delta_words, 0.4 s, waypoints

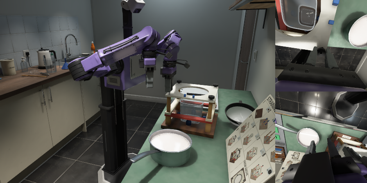R 50 276 913, 0 100 0, -4 0 100, 42. L 162 347 1047, 0 100 0, -43 0 -90, 28. Base. Camera 578, -1 32 95, 100 2 0

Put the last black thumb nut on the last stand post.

R right 1 L right 2 down 2 away 4 tipaway 0 close 28 B500500500
